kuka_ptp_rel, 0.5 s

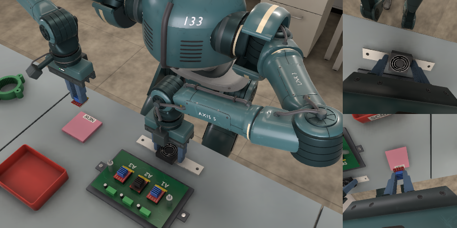R joints 126 44 -112 127 -67 78 76, 338 -146 108, 1 0 -100, 0 -100 0, 17. L joints 101 38 -103 133 92 -79 93, 305 111 17, 0 0 -100, 1 100 0, 62. Torso joints 260. Base. Camera 730 391 733, -56 -36 -75, -54 84 0

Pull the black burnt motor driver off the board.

R: GRIP(1.0)
L: PTP_REL {A1 4.57, A2 0.60, A3 5.40, A4 -3.04, A5 8.57, A6 -4.33, A7 -3.88}
L: GRIP(29.0)
